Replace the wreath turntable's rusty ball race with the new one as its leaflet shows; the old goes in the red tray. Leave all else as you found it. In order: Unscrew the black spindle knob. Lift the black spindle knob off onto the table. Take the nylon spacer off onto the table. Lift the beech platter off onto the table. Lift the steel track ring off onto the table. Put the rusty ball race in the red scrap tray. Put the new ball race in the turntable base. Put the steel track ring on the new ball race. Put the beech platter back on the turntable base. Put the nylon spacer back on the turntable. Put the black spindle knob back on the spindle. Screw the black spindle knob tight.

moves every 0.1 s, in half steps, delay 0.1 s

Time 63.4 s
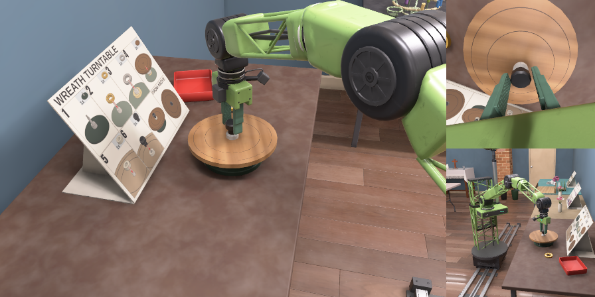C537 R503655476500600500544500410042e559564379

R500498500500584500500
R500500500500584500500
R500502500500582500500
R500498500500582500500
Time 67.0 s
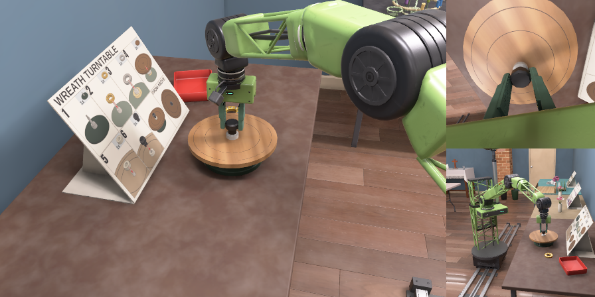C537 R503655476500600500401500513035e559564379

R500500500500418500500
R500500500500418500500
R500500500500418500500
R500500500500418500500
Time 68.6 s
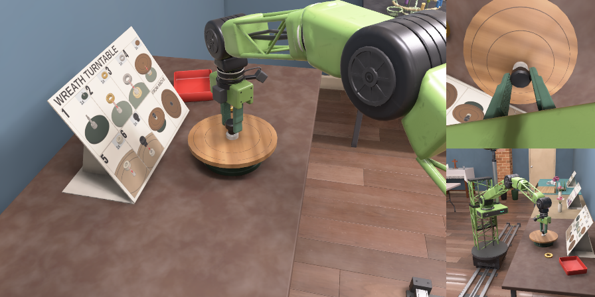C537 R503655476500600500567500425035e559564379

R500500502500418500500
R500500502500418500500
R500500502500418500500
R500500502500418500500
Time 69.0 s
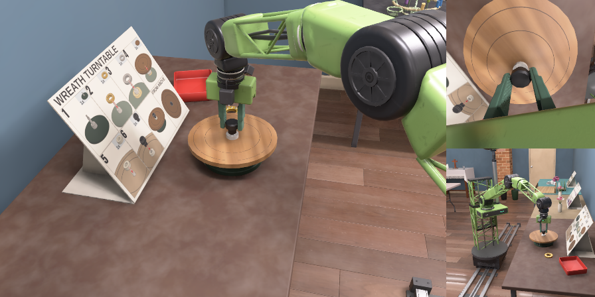C537 R503655476500600500597500477035e559564379

R500500502500418500500
R500500502500440500500
R500500502500472500500
hold
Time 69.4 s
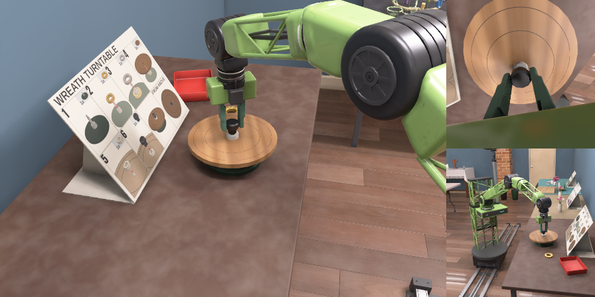C537 R503655476500600500595500531035e559563378

hold
R500500502500502500510
R500500502500510500507
R500500502500538500500
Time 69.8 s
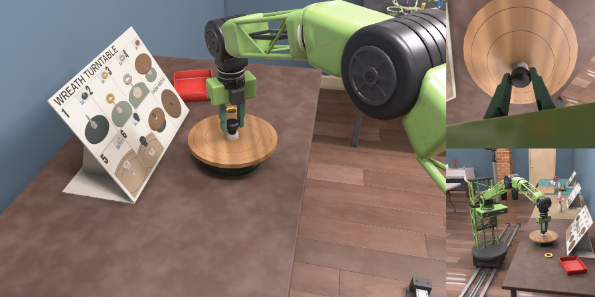C537 R503655476500600500594500535035e559563378

R500500500500568500500
R500500498500582500500
R500500498500584500500
R500500500500582500500
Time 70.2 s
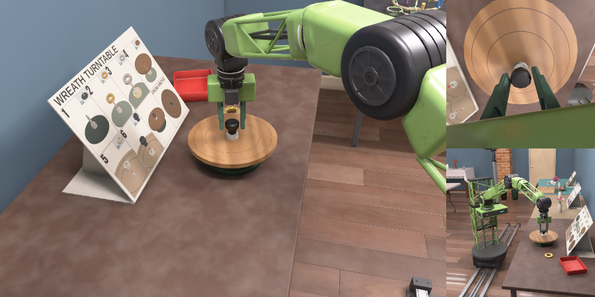C537 R503655476500600500600500493042e559564379

R500500500500582500500
R500500500500584500500
R500500500500584500500
R500500500500582500500
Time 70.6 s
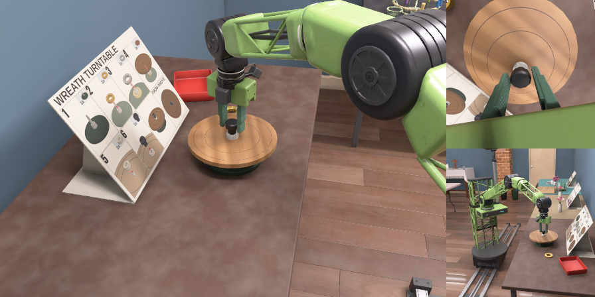C537 R503655476500600500577500437042e559563379

R500500500500582500500
R500500500500582500500
R500500500498582500500
R500500500498584500500
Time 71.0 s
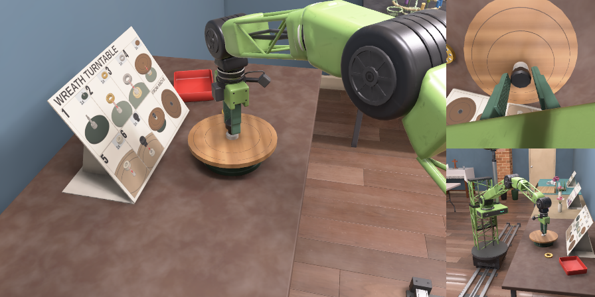C537 R503655476500600500527500404042e559563379

R500500500500584500500
R500498500500582500500
R500500500500582500500
R500502500500584500500
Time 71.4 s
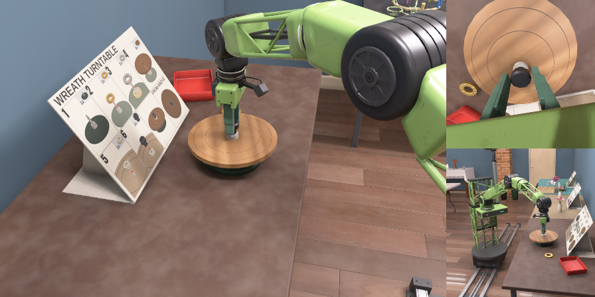C537 R503654476500600500466500406042e559564379

R500500500500584500500
R500498500500582500500
R500502500500582500500
R500500500500582500500
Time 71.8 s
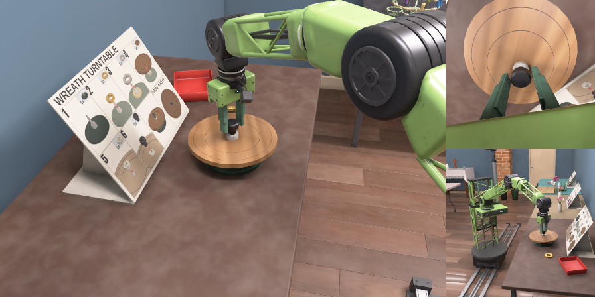C537 R503655476500600500418500443042e559564379

R500500500500582500500
R500500500500584500500
R500500500500584500500
R498500500500582500500
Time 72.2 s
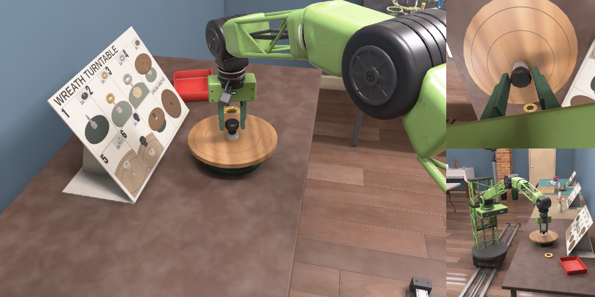C537 R503654476500600500400500502042e559563379

R500500500500582500500
R500500500500584500500
R500500500500584500500
R500500500500582500500
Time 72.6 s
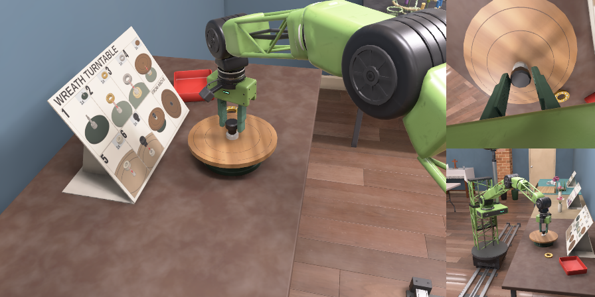C537 R503654476500600500420499559042e559563379

R500498500500582500500
R500500500500582500500
R500502500500580500500
R500500500500558500500
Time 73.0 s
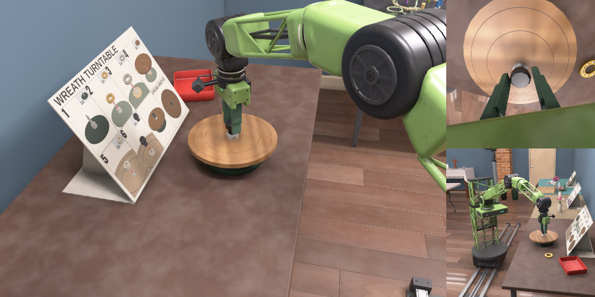C537 R503654476500600500468500595042e559563378

R500500500500526500460
R500500500500508500460
R500500500500502500460
R500500500500476500500
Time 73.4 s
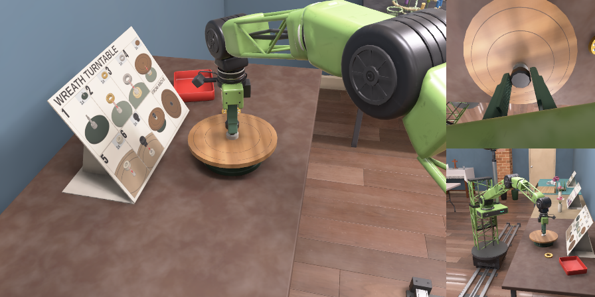C537 R503655476500600501495499600035e559563378

R500500500500442500500
R500500500500422500500
R500500500500418500500
R500500500500418500500
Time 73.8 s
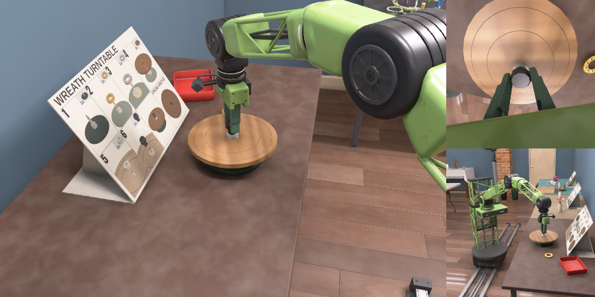C537 R503655476500600501461499592035e559563378

R500500500500418500500
R500500500500418500500
R500500500500418500500
R500500500500418500500
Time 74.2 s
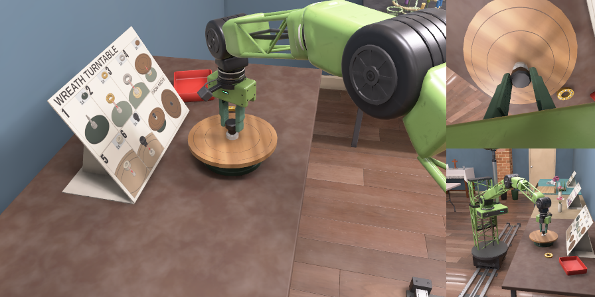C537 R503655476500600500415499553035e559563378

R500500500500418500500
R500500500500418500500
R500500500500418500500
R500500500500418500500
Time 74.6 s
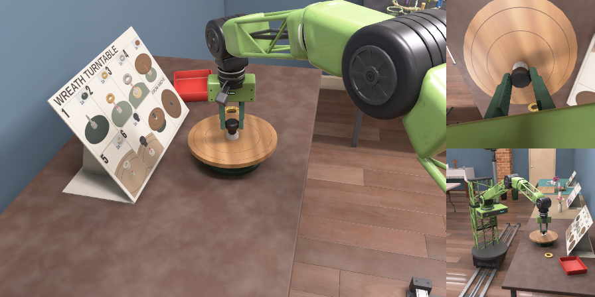C537 R503655476500600500400500495035e559563379

R500500500500418500500
R500500500500418500500
R500500500500418500500
R500500500500418500500
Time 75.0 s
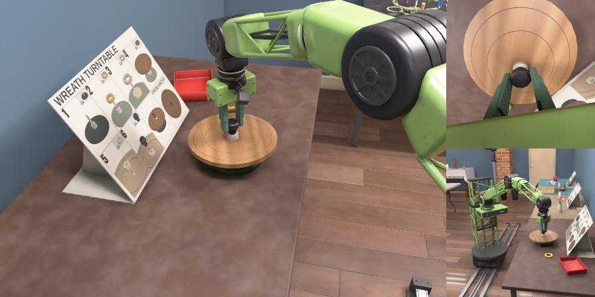C537 R503655476500600500421500439035e559564379

R500500500500418500500
R500500500500418500500
R500500500500418500500
R500500500500418500500
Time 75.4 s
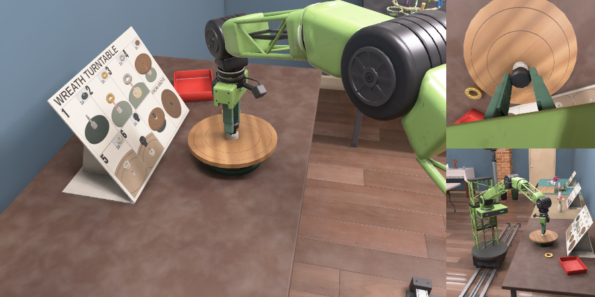C537 R503654476500600500470500405035e559564379

R500500500500418500500
R500500500500420500500
R500500500500420500500
R500500500500418500500
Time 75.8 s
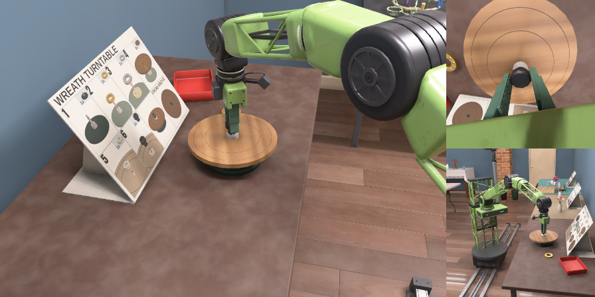C537 R503654476500600500530500405035e559564379

R500500500500418500500
R500500500500418500500
R500500500500418500500
R500500500500418500500
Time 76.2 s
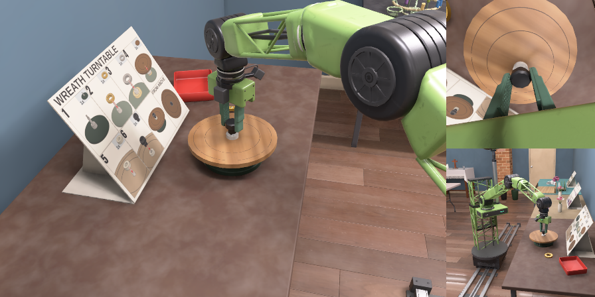C537 R503654476501600500579500439035e559564379

R500500500500418500500
R500500500500418500500
R500500500500418500500
R500500500500420500500
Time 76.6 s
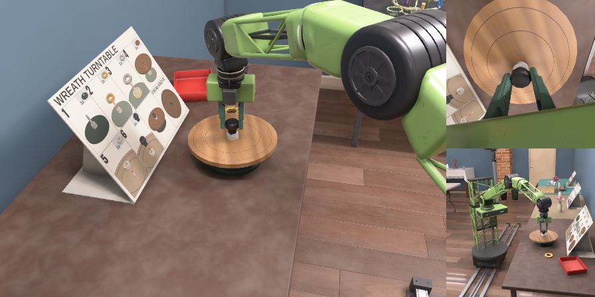C537 R503654476501600500600499495035e559563378

R500500500500446500500
R500500500500478500500
hold
hold
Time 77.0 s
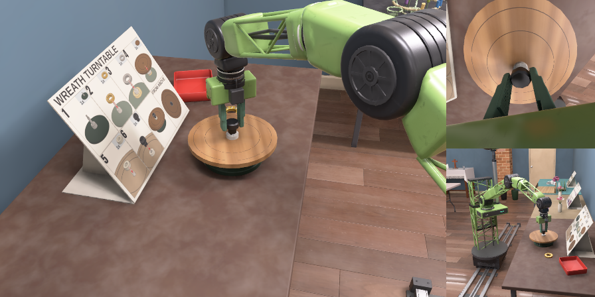C537 R503654476500600501594499534035e559563378

R500500500500502500510
R500500500500508500507
R500500500500536500500
R500500500500566500500
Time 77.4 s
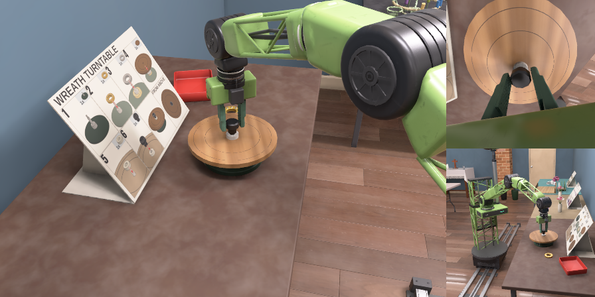C537 R503654476500600501595499532042e559563378

R500500500500582500500
R500500500500584500500
R500500500500582500500
R500500500500582500500
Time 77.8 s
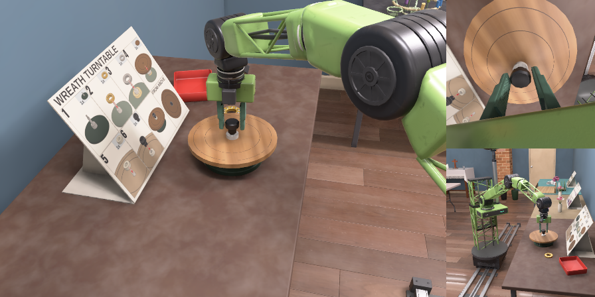C537 R503654476501600500597500478042e559563378

R500500500500584500500
R500500500500584500500
R500500500500582500500
R500500500500582500500
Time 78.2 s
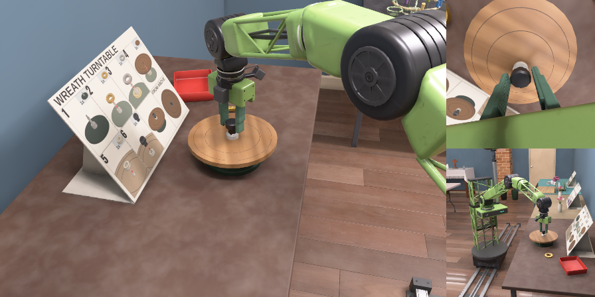C537 R503654476501600500566500425042e559564379

R500500500500584500500
R500500500500584500500
R500500500500582500500
R500500500500582500500
